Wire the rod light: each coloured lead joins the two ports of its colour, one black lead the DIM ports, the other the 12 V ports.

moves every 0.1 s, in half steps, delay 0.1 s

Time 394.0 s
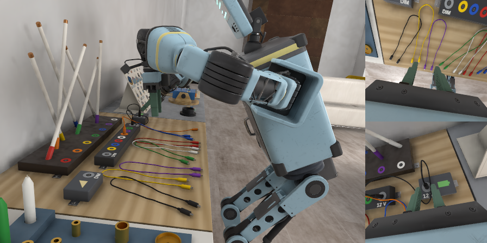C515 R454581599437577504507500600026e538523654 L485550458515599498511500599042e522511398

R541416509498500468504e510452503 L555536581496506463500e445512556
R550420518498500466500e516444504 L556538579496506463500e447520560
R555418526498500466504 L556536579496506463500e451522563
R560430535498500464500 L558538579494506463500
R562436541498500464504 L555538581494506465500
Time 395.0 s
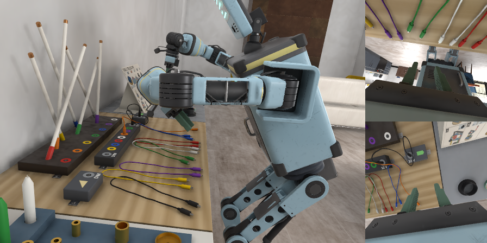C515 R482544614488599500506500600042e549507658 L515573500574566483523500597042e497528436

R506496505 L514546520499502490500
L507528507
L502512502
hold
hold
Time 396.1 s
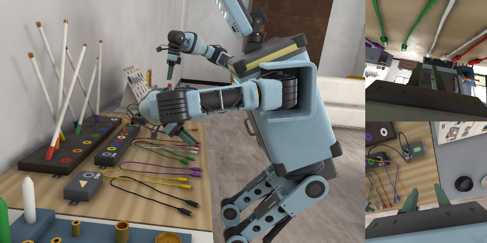C515 R485543616490600500506500600042e550507659 L519592506580557482522500598025e496541444

L500536500
L500520500
hold
L500506500500500500475
hold
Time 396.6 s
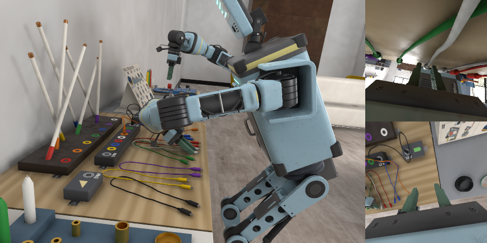C515 R485543616490599500506500600042e550507659 L519599506580557483521500598025e497545445

hold
hold
hold
hold
L496486502501498508500e497478494
L490464501502498514500
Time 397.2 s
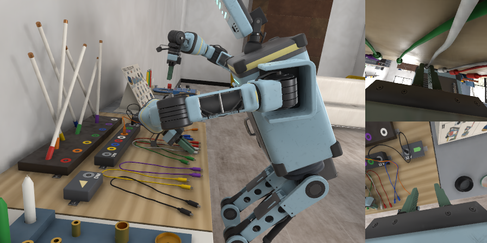C515 R485543616490600500506500600042e550507659 L519599506580557483521500598012e497545445

L482444502506498523500
L475436503507496531500
L467434506506496535500
L463438506506498535500
L455442507506498535500e499434490
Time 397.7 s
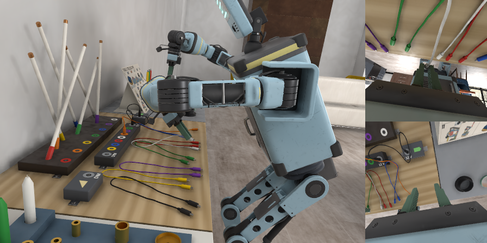C515 R485543616490600500506500600042e550507659 L512583507562577488519500598012e496531440

Re502498500 L447446508506496537500
L442456512506496537500
L436462513506496539500
L430472510506496539500
L428478510506496539500
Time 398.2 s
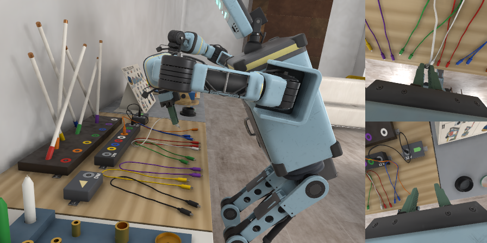C515 R485543616490599500506500600042e551507659 L497571510532595495515500599012e497516438

L426486510506498537500
L425490508506498539500
L425496508504496539500e504478498
L425502506504496539500
L425506506504496539500
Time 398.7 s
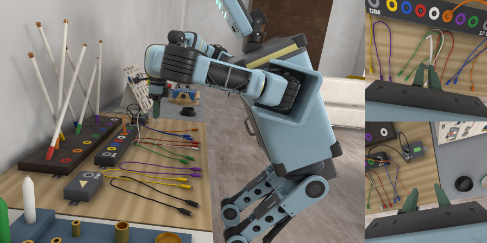C515 R485543616490600500506500600042e551506659 L476568512496600500512500599012e498509438

L425508506504496539500
L423506505504498539500
L425508506504498539500
L429514506504496539500e497504506
L435520505504496535500e495506509
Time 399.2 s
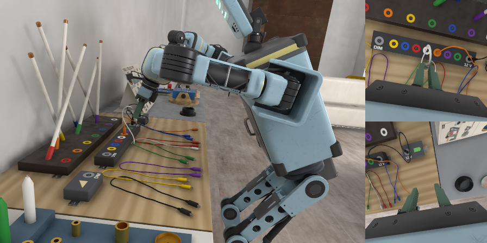C515 R485543616490600500506500600042e551506659 L456570514461592503509500600012e497510438

L445532504503498528500
L457544503502498522500
L474550501500500514500
L490546501
L500530500
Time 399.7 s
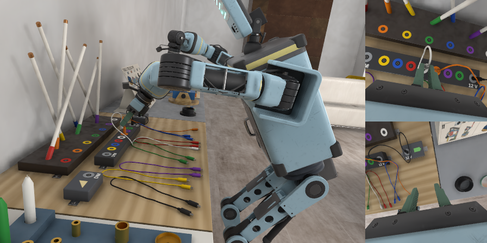C515 R485543616490600500506500600042e551507659 L444580515443582504507500600012e496515441

L502512500
hold
hold
hold
L500512498
L502524496
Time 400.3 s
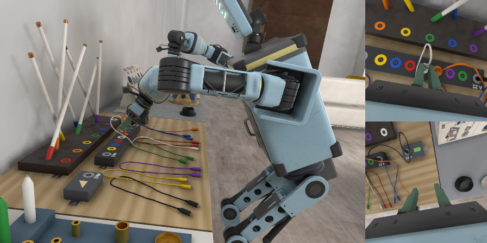C515 R485543616490600500506500600042e551507659 L444583515443582504507500600012e495518441

L502530496
L502528500e500508502
L500528500
L500534500500500500500
L500532500
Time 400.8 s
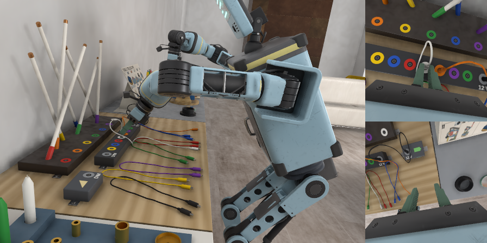C515 R485542616490599500506500600042e551506659 L444588515442581504507500600012e495520441

L500524500
L500512500499500494500
L500500500
L500498500
hold
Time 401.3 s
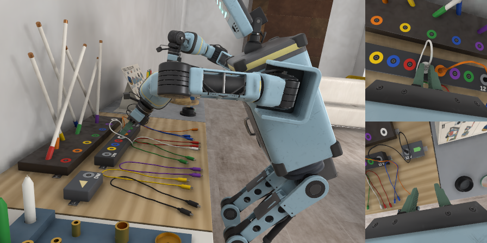C515 R485543616490600500506500600042e551506659 L444588515442581504507500600012e495521441

hold
hold
L502498500500500500511
hold
hold
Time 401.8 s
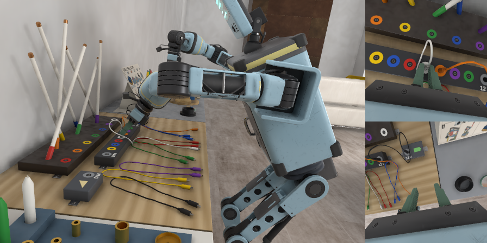C515 R485543616490600500506500600042e551506659 L444588515443582504507500600018e495521441

hold
L500496500
L508478499
L518456498500500498500
L526442499499500490500e505460494
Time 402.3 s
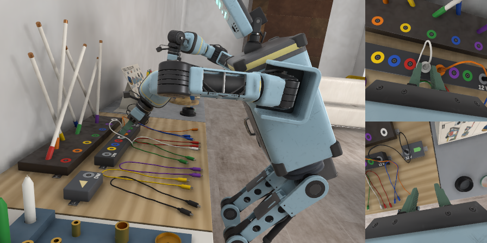C515 R485543616490600500506500600042e551506659 L445586515443582504507500600023e496520441

L530438501498500480503e507452495
L530434503497500470500
L532434504498500464503
L543442509498500462500
L555452512498500462500
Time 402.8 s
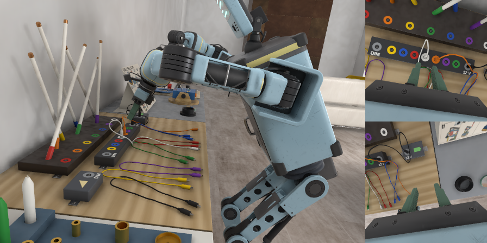C515 R485543616490600500506500600042e551506659 L453569515461592503507500600028e497509440

L565470515496500461500
L568486518496500461503e497494524
L572500520498500460500
L574508520498498460500
L572510522496498461500
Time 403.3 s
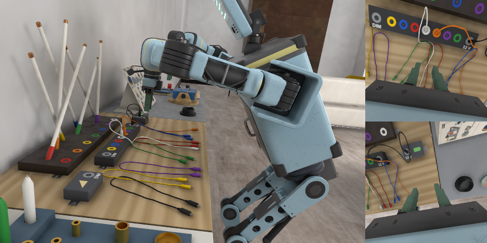C515 R485543616490600500506500600042e550507659 L471562519497600500507500600031e496507445

L572516522496500461504
L570516522498500462500e493524523
L572516520498500462500
L572514520498500464500
L572516520498500462504
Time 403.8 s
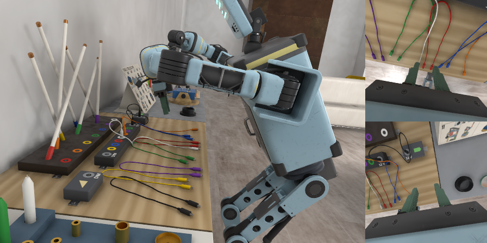C515 R485542616490599500506500600042e551506659 L491566525533595498507500600035e494513452

L570514522498500462500
L570518522496500461500
L570524520496500461500e500546520
L566532519498500462503e502554518
L559542517498500464500e504562521
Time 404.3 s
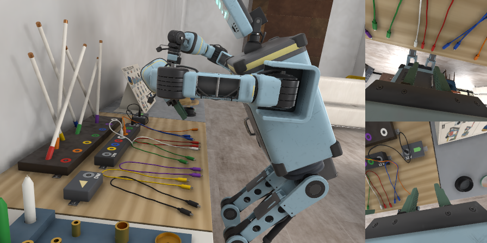C515 R485543616490600500506500600042e551506659 L510571531564577495507500600039e493526458

L549550514498500466500e506564523
L533548510499500476500
L522542504499500488500
L510526501
L504510500
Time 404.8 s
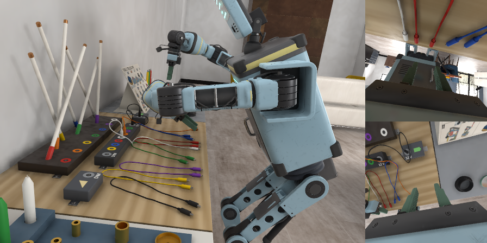C515 R485543616490600500506500600042e551507659 L522583534581558494507500600042e495540463

hold
hold
hold
L500522502500500500483
L499546506
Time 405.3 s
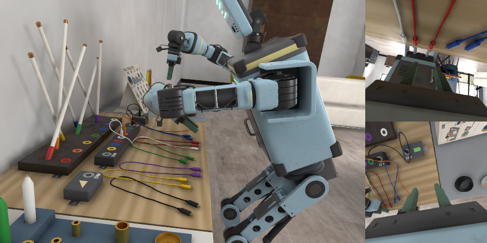C515 R485543616490600500506500600042e551507659 L522584534581558494507500600042e495541463

L501556506500500498500
L502554504
L500548502
L500536500
L500520500
